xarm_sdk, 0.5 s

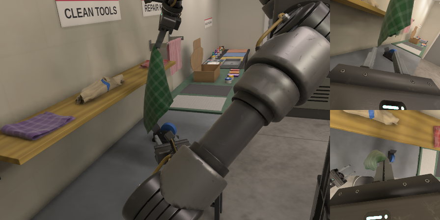R 513 -76 519, 50 -15 -86, 31 -89 34, 2. L 448 81 223, 64 -77 3, -77 -64 0, 42. Base. Camera 128 759 637, 38 -84 -38, -92 -38 -8
right.set_servo_cartesian([513.3, -76.0, 518.8, 158.6, -23.3, 28.2])
right.set_gripper_position(12)
left.set_servo_cartesian([448.3, 80.8, 223.2, -1.8, -88.3, 131.5])
left.set_gripper_position(324)
base.move(0.0, 0.0, 0.0)

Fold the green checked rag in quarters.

right.set_servo_cartesian([508.8, -64.2, 561.7, 169.3, -31.0, 13.2])
right.set_gripper_position(0)
left.set_servo_cartesian([454.6, 72.8, 234.1, 2.5, -82.2, 127.3])
